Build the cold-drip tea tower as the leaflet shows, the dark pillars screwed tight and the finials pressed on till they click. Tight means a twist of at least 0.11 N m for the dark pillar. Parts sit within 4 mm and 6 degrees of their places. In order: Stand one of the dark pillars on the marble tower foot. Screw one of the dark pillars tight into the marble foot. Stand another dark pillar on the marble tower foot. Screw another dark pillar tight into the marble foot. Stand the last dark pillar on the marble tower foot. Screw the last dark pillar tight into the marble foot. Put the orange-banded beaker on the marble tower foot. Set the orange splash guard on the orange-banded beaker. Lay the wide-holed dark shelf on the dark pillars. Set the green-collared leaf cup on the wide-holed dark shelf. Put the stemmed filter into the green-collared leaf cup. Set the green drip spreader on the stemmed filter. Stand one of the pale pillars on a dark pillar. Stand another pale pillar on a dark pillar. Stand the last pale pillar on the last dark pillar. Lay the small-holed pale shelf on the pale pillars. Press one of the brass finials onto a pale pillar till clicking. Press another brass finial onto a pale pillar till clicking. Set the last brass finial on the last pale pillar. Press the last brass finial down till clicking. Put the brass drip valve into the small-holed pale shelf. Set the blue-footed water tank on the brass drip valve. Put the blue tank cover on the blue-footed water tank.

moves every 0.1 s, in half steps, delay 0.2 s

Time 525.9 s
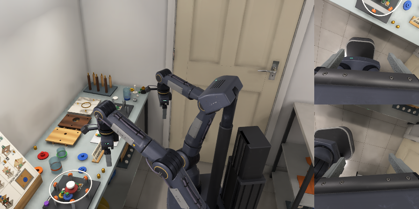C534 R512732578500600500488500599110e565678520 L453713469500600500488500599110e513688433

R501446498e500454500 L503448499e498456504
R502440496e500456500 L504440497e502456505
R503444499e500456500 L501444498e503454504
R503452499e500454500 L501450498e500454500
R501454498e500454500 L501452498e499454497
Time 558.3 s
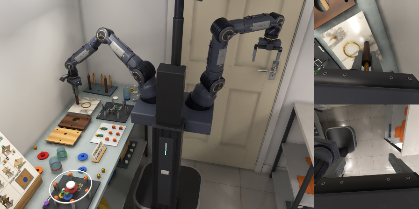C534 R652665606500600500597500478110e580610576 L362761669500600500434500575019e423653666

L502500496500614500500
L502500496500612500500
L504500497500610500500
L504500497500612500500
L504500497500614500500
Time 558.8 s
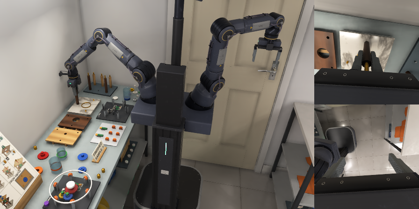C534 R652665606500600500597500478110e580610576 L362761669500600500517500599019e420650659

L504500497500612500500
L504500497500612500500
L504500497500612500500
L502500496500610500500
L502500496500610500500
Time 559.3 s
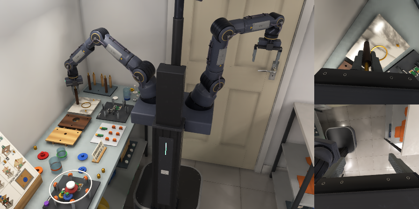C534 R652665606500600500597500478110e580610576 L362761669500600500596500530019e417649652

L504500497500610500500
L504500497500612500500
L504500497500604500510
L502500496500568500500
hold
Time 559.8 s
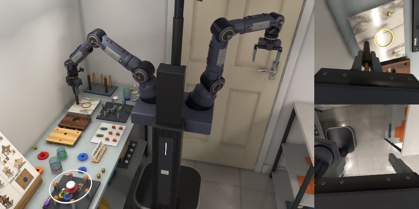C534 R652665606500600500597500478110e580610576 L362761669500600500577500436019e415649645

hold
hold
hold
L502498501500492500500
L502498501500454500500
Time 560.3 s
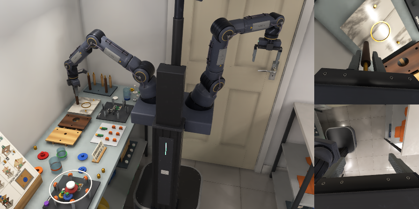C534 R652665605500600500597500478110e580610576 L362762668500600500554500416029e414649643

L503498499500412500500
L501496498500390500500
L500496500500386500500
L502498501500384500500
L503500499500386500500
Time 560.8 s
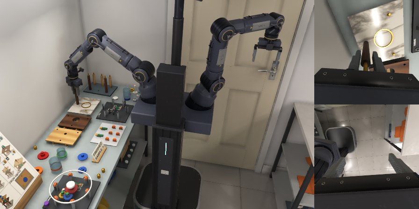C534 R652665605500600500597500478110e580610576 L363762668500600500589500454029e415649646

L503498499500384500500
L501498498500384500500
L502498501500386500500
L500500500500384500500
L501498498500386500500
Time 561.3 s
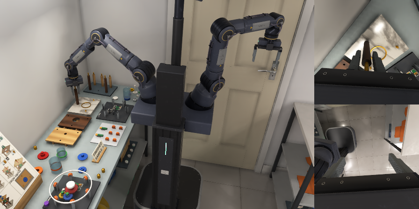C534 R652665606500600500597500478110e580610576 L363761668500600500584500554029e418649653

L501498498500384500500
L503498499500386500500
L502500501500384500500
L503500499500384500500
L501498498500386500500
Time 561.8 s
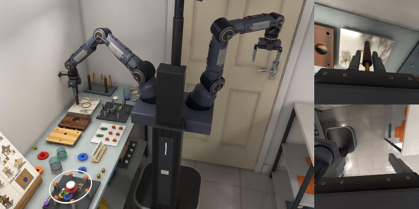C534 R652665606500600500597500478110e580610576 L362761668500600500507500600029e421651661

L501498498500386500500
L500498500500394500500
L500498500502432501500
hold
L502498496500496500500
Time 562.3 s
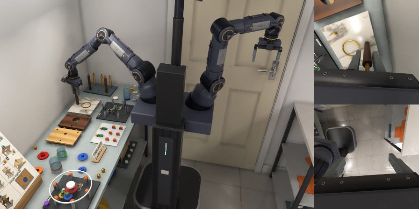C534 R652665606500600500597500478110e580610576 L363761668500600500413500549029e424654667

L501498498500500500471
hold
hold
hold
hold
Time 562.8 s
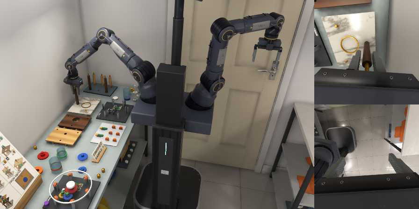C534 R652665606500600500597500478110e580610576 L362761668500600501407500537027e424654668

hold
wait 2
L504498497500518500500e503500504
L504500497500538500500
L504500497500568500500
L504500497500594500500
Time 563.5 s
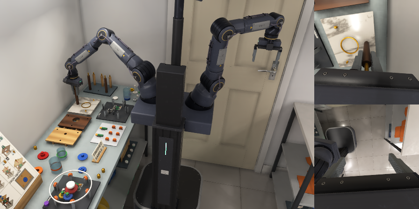C534 R652665606500600500597500478110e580610576 L362761668500600501411500545019e424654668

L504500497499608502500
L504500497499614502500
L504500497500614500500
L504500497500612500500
L504500497500612500500
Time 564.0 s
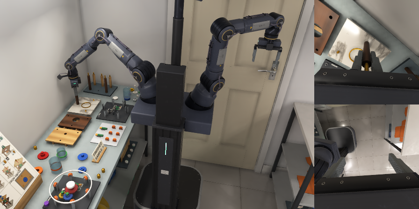C534 R652665606500600500597500478110e580610576 L362761669500600500477500597019e422652663

L504500497500614500500
L504500497500612500500
L505500496500612500500
L505500496500614500500
L505498496500614500500
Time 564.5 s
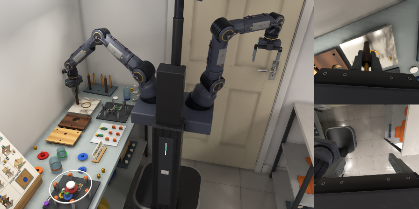C534 R652665606500600500597500478110e580610576 L362762669500600500569500573019e419650656

L505498496500614500500
L503498495500612500500
L503498495500612500500
L503498495500612500500
L502498496500612500500
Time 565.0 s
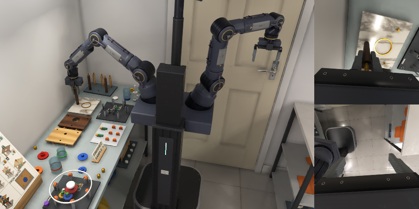C534 R652665606500600500597500478110e580610576 L362762669500600500598500480019e416649649

L502498496500604500510
L502498496500566500509
L502498496500526500500
hold
hold
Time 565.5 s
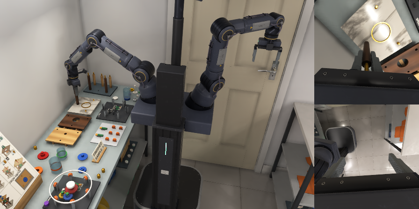C534 R652665606500600500597500478110e580610576 L363762669500600500556500417019e414649643

hold
L500498500500492500500
L500498500500452500500
L503498499500410500500
L503498499502390501500
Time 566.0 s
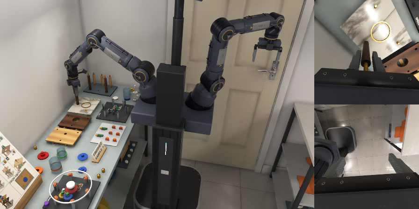C534 R652665605500600500597500478110e580610576 L362762668500600500559500419028e414649643

L503498499502386501500
L500498500500384500500
L500498500500384500500
L502498501500386500500
L503498499500386500500
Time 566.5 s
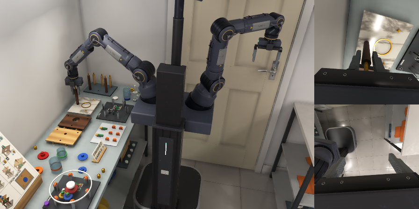C534 R652665605500600500597500478110e580610576 L362762668500600500600500505028e416649649

L503500499501384498500
L501500498501382498500
L501498498500386500500
L500496500500384500500
L502498501500384500500
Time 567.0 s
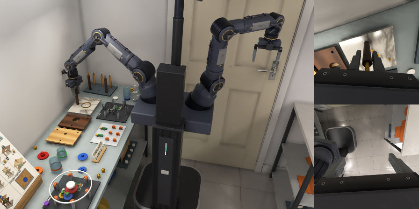C534 R652665606500600500597500478110e580610576 L363762668500600500547499588028e419650656

L503500499500386500500
L503500499500384500500
L501498498500384500500
L501498498500386500500
L501498498500392500500
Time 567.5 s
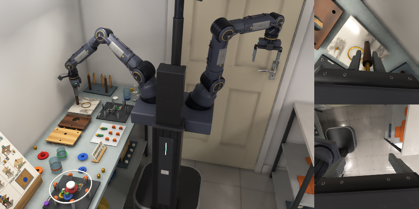C534 R652665606500600500597500478110e580610576 L363762668500600500447500585028e422652664

L500498500500430500500
L500498500500472500500
hold
L503498499500502500472
hold
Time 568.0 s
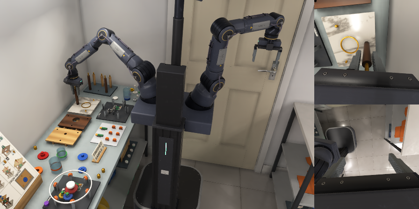C534 R652665606500600500597500478110e580610576 L362762668500600500407500537028e424655668

hold
hold
hold
hold
hold
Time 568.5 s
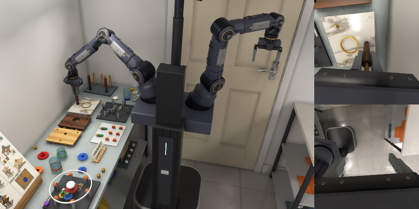C534 R652665606500600500597500478110e580610576 L362762669500600500408500538019e424654668

hold
L504500497500516500500
L504500497500536500500
L504500497500568500500
L504500497500594500500
L504500497500608500500
L504500497500612500500
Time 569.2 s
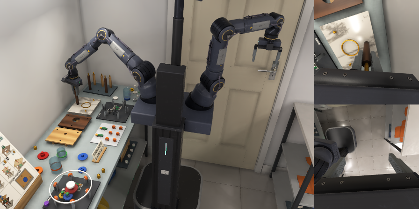C534 R652665606500600500597500478110e580610576 L362762669500600500421500561019e423653667

L504500497500612500500
L504500497500614500500
L504500497500612500500
L504500497500612500500
L504500497500612500500
